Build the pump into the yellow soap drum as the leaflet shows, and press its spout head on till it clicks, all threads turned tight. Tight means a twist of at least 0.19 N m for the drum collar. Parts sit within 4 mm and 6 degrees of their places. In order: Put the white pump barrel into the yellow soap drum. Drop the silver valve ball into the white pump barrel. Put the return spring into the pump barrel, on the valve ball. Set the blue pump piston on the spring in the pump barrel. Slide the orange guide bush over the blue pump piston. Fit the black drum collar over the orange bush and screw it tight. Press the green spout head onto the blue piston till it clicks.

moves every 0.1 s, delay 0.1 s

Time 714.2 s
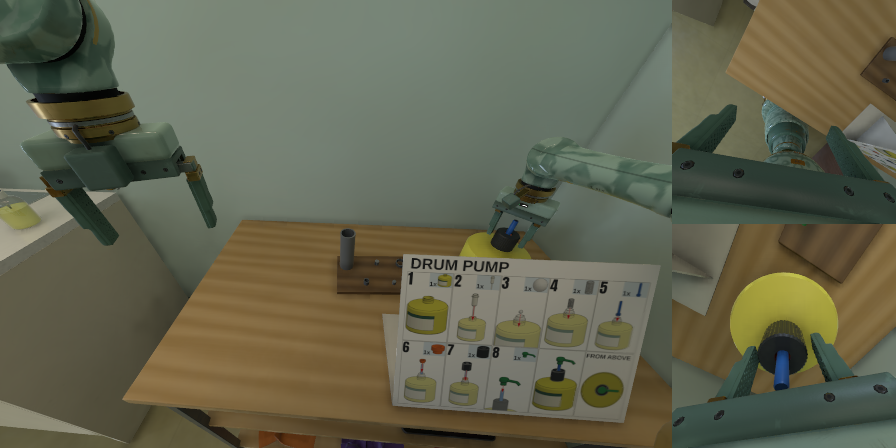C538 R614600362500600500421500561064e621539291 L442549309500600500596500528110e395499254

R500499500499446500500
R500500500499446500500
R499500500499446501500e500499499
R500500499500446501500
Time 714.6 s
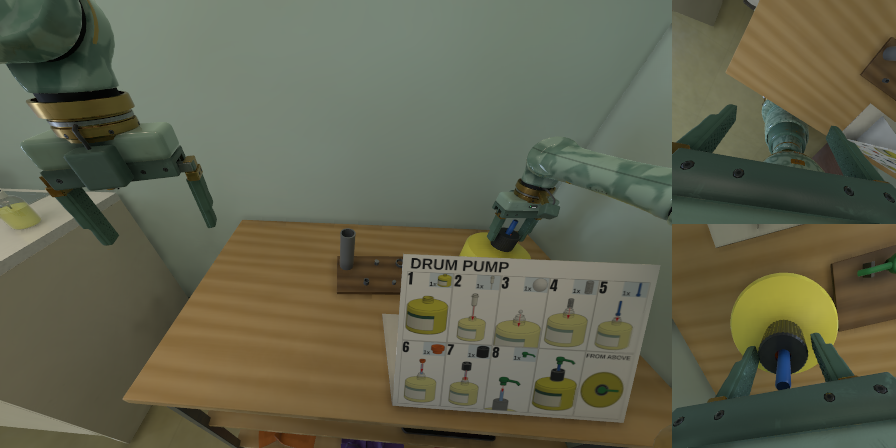C538 R614600362500600500401500485064e621540291 L442549309500600500596500528110e395499254

R500499500500445501500
R500499500499445500500
R500500500499448500500
R500500499500463500500
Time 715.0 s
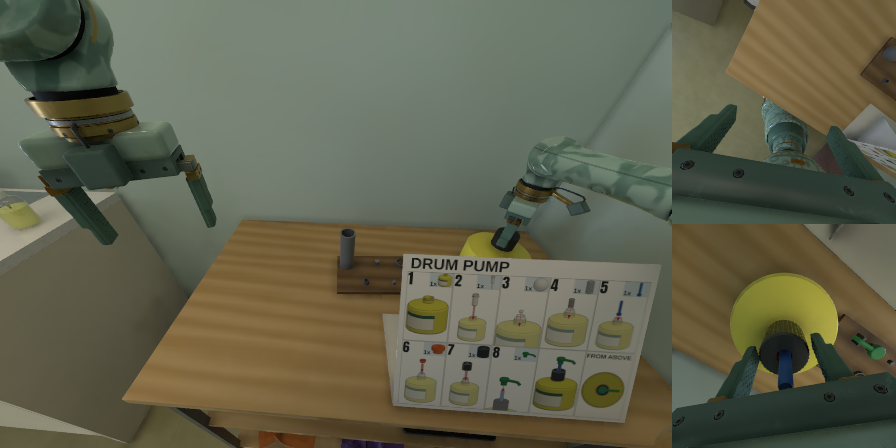C538 R614600362500600500444500417064e621541291 L442548309500600500596500528110e395499254

R500499499500478500500
R500499499500490500500
R500500500500497500500
hold
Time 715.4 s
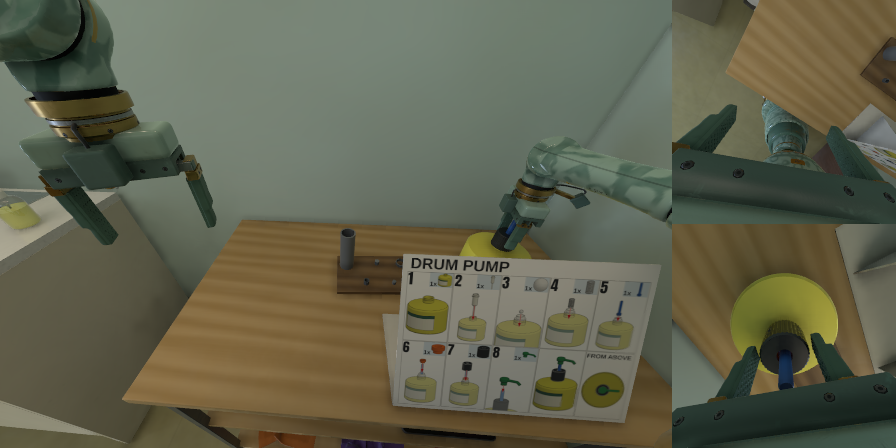C538 R614600362500600500471500404064e621541291 L442548309500600500596500528110e395499254

R500499500500500500484
R500499499
hold
hold
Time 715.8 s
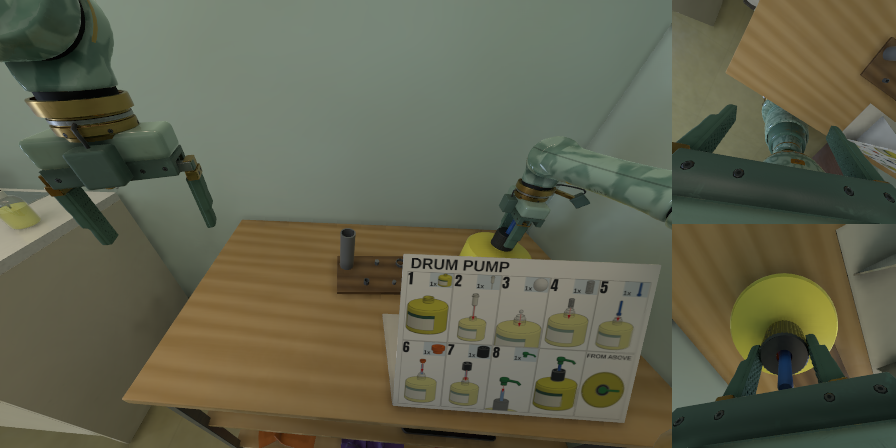C538 R614600362500600500471500404052e621541291 L442548309500600500596500528110e395499254

R500499500500504500500
R500500500501524500495
R500500500501544500500e500495500
R500500500501553499500
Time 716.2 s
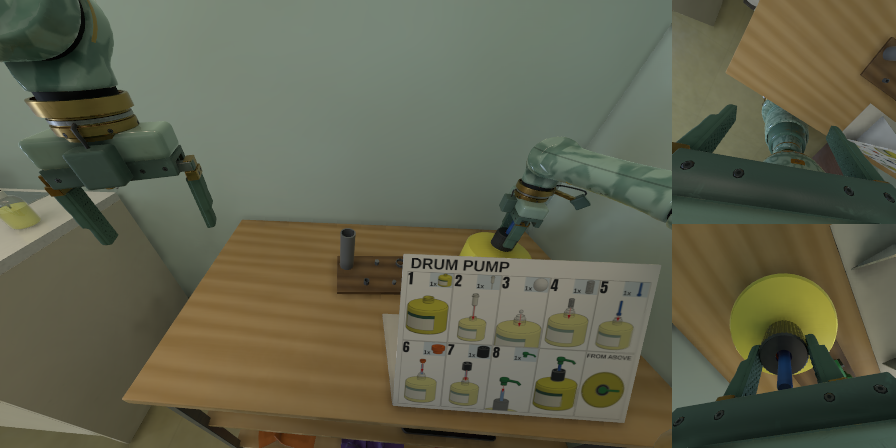C538 R614600362500600500448500414051e621540291 L442548309500600500596500528110e395499254

R500500500501554499500
R500499500501554499500
R500499500501554498500
R500499500501555498500
